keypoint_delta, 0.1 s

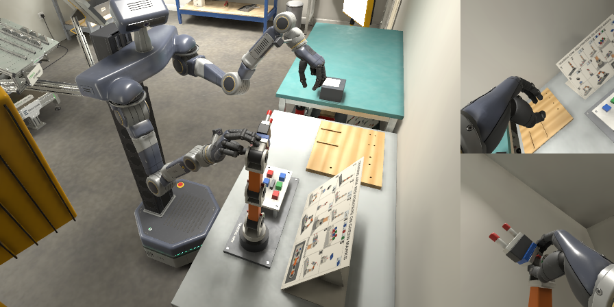R 52 544 625, 92 -3 -38, -11 -97 -20, 32, tips 17 26 124, 23 76 125, 7 70 124, -10 43 56, -22 42 51. L 273 565 988, 5 99 -11, -82 11 56, 23, tips 15 -28 125, 24 -66 126, 7 -66 126, -10 -40 66, -21 -39 59. Base. Camera 972, -2 67 74, 100 3 0

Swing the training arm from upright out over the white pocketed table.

R500502501496486493503514511t495537484i499481495m499485494r500500500l500500500 L499500500497500503505499498t500500500i500500500m500500500r500500500l501500500 B500500500
